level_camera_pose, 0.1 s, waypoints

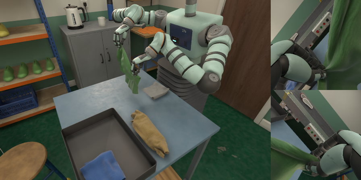R -95 310 820, -19 97 -15, -76 -24 -61, 0, tips 12 30 105, 18 39 105, 4 40 105. L -3 403 671, -19 98 -8, 88 21 42, 0, tips 14 -33 105, 18 -43 106, 5 -41 104. Base. Camera 576, -1 60 80, 100 1 0
R476577455481597485424476439000t500500500i500500500m500500500 L499601418481598492588521542000t500500500i500500500m500500500 B500500500

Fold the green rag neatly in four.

R479581456481597485424476439000t504529486i497483491m501491494 L501603419481598491588521542000t502472486i497520490m499507497 B500499500
